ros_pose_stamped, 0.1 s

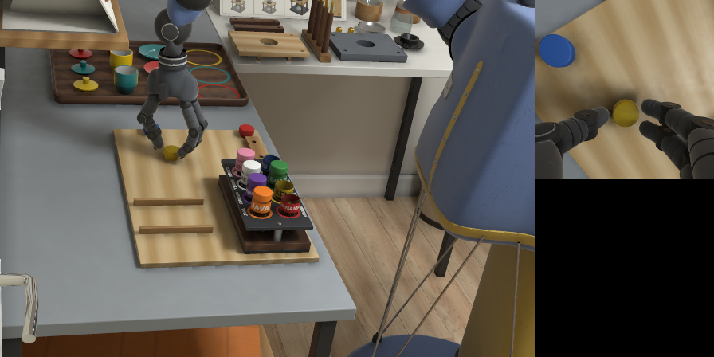R 739 -13 48, -7 3 -100, -93 36 7, 39, tips 0 -31 176, 15 30 177, -15 30 178. Base. Camera 727 1701 960, -10 -86 -49, -99 4 13
pose: {position: {x: 0.7392, y: -0.0127, z: 0.0483}, orientation: {x: 0.564, y: -0.825, z: -0.031, w: 0.021}}
gripper: {position: 0.0390}
thumb: {thumb_x: 0.0000, thumb_y: -0.0313, thumb_z: 0.1762}
index: {index_x: 0.0152, index_y: 0.0300, index_z: 0.1775}
middle: {middle_x: -0.0152, middle_y: 0.0303, middle_z: 0.1779}
base: {forward: 0.0000, left: 0.0000, turn_left: 0.000}

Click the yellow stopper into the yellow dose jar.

pose: {position: {x: 0.7391, y: -0.0135, z: 0.0391}, orientation: {x: 0.564, y: -0.825, z: -0.031, w: 0.020}}
gripper: {position: 0.0310}
thumb: {thumb_x: 0.0000, thumb_y: -0.0279, thumb_z: 0.1762}
index: {index_x: 0.0152, index_y: 0.0270, index_z: 0.1775}
middle: {middle_x: -0.0152, middle_y: 0.0258, middle_z: 0.1779}
base: {forward: 0.0000, left: 0.0001, turn_left: 0.000}
